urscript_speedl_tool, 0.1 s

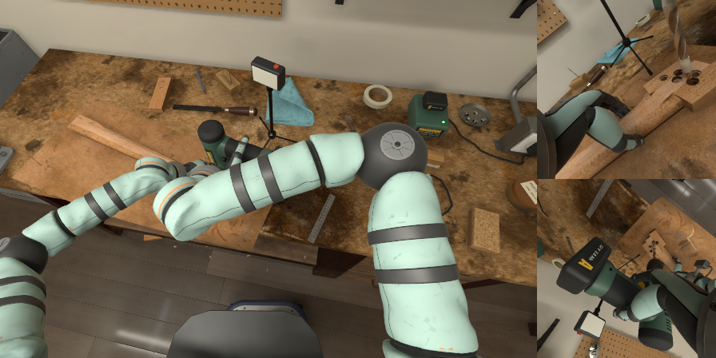R -64 455 308, 41 -5 91, -18 98 13, 52, tips 11 26 106, 26 73 107, 4 108 100. L -215 732 366, 16 98 -8, -44 0 -90, 38, tips 13 -14 104, 17 -65 105, 4 -65 105. Base. Camera 750, -3 89 45, 100 4 0

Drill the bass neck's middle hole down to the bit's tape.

speedl(in_tool([0.000, 0.000, 0.010, 0.05, -0.01, 0.06]), a=5) # right
rq_move(137) # right
set_thumb([0.000, 0.000, 0.000]) # right
set_index([0.000, 0.000, 0.000]) # right
set_middle([0.000, 0.000, 0.000]) # right
speedl(in_tool([0.000, 0.000, 0.000, 0.00, 0.00, 0.00]), a=5) # left
rq_move(181) # left
set_thumb([0.000, 0.000, 0.000]) # left
set_index([0.000, 0.000, 0.000]) # left
set_middle([0.000, 0.000, 0.000]) # left
set_base([0.000, 0.000, 0.00])
